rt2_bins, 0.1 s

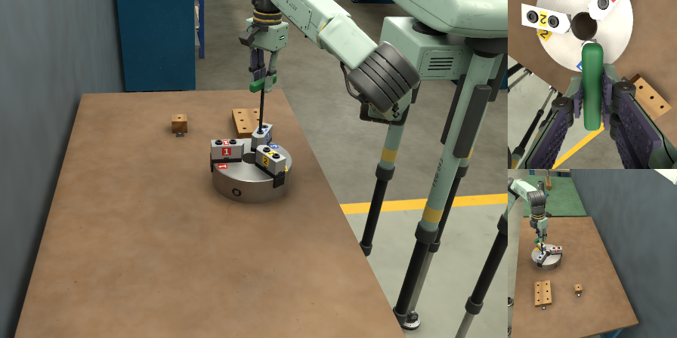R 522 -45 1070, 0 0 -100, 67 -74 0, 17. Base. Camera 745 1013 1544, -16 -82 -55, -99 16 5

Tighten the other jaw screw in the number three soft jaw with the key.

0 127 128 127 128 128 148 255 128 128 128
